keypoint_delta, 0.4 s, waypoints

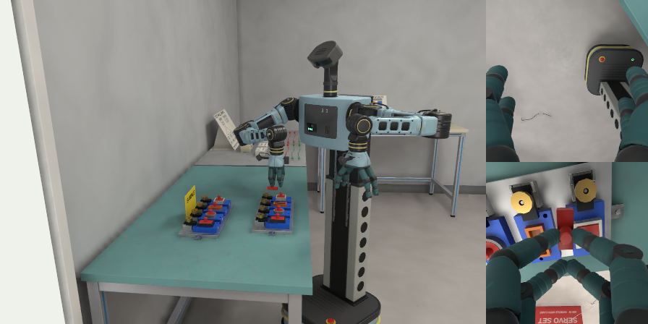R 133 506 1568, 0 100 2, 30 -2 95, 7, tips 19 -13 130, 19 11 131, -19 5 130, -19 -5 130. L 376 422 1232, 0 100 0, -60 0 80, 112, tips 19 66 131, 19 -66 131, -19 -66 131, -19 66 131. Base. Camera 621, -1 25 97, 100 3 0

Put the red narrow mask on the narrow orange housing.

R530530448505500502495500490t500512495i500479489m500484491r500516491 L500500501499499499499499499 B500500500
